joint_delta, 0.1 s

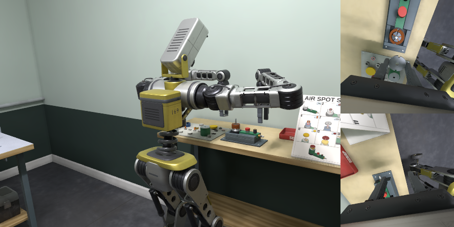R joints 117 84 -103 132 101 -99 -44, 300 -319 159, 0 0 -100, -100 -3 0, 58. L joints 99 5 -90 95 99 -90 4, 366 -60 143, 1 -1 -100, -100 -6 -1, 44. Torso joints 404. Base. Camera -975 -908 536, 71 67 -23, 67 -74 -6

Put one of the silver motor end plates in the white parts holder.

R493375486481518557589500 L487603488632487513528491 B500500500
